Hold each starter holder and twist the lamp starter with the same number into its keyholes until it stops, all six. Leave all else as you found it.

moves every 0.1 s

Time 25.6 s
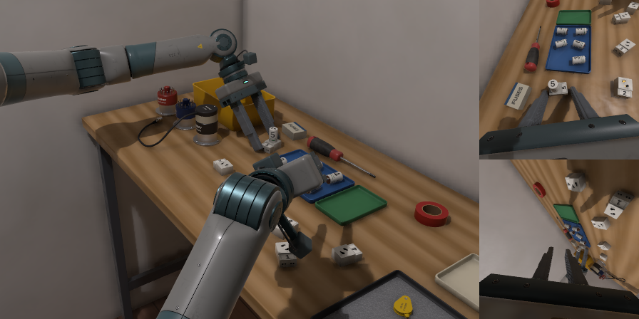C529 R529609439539529587420557517030e459628318 L518646530544582463435500424059e410594521

R496497491500495494500 L495479500500498500500
R495496487500493492500 L495469499500496501500
R493495481499490490500 L495461495499492502500
R491494476499489489500e510492466 L496458489499488503500
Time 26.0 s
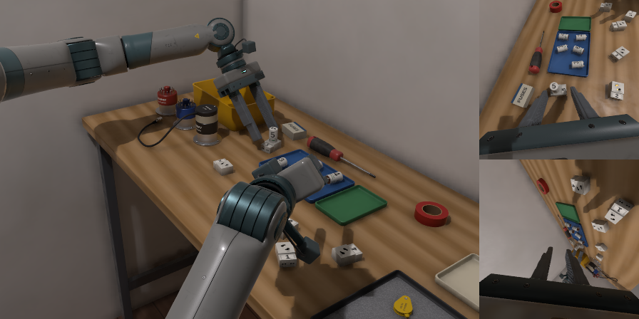C529 R528608437536527589423562512033e460628312 L517639531544582464437500422059e407588523

R489493470498488488500 L499462480498483503500
R488492467499488487500 L502468473498480504475e487474507
R487491464499488487500 L505476465497479504500e490480504
R486492464499488488500 L506483461497479504500
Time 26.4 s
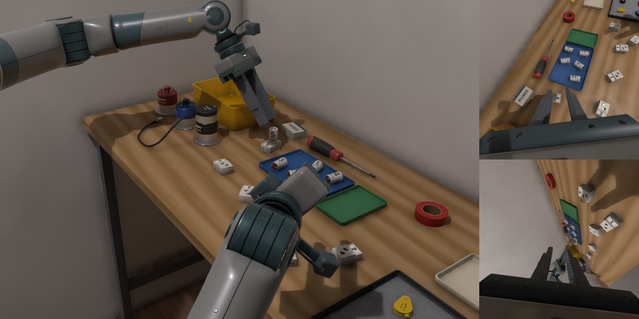C529 R524606427528524593432573501033e463626299 L517627525547584472454496411034e402578526

R487492464498488488500 L508490457498479503500
R487492466498488488500 L509497456499479502500e507500499
R488492468499488488500 L510502455500478502500e513517496
R488493471499488488500 L511506455501478501500e520535492
